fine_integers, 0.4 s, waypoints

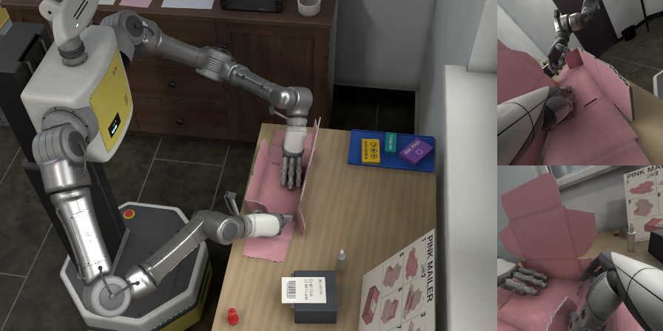R 581 -91 781, 0 74 -68, 100 -2 -2, 42, tips 12 11 130, 16 91 132, 6 47 80, -11 44 72. L 596 144 713, 3 -13 -99, -5 99 -13, 37, tips 31 -108 96, 29 -156 104, 5 -166 109, -19 -157 105. Base. Camera 807 -1146 2259, -17 63 -76, 98 19 -6
58121,-9107,78099,-17565,-16997,-7516,4169,1246,1093,12997,1606,9096,13167,642,4667,7979,-1056,4363,7164,59595,14413,71340,-787,31121,-2035,3685,3143,-10785,9613,2904,-15552,10436,492,-16629,10923,-1893,-15656,10508,0,0,0

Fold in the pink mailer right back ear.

60947,-16139,78043,-17050,-17347,-7327,4199,1224,1111,12989,1602,9099,13163,643,4682,7998,-1054,4363,7173,59425,14816,70328,-814,31295,-1000,2167,3033,-10450,10052,2916,-15749,10148,485,-14012,13143,-1902,-15665,10457,20,-3,5
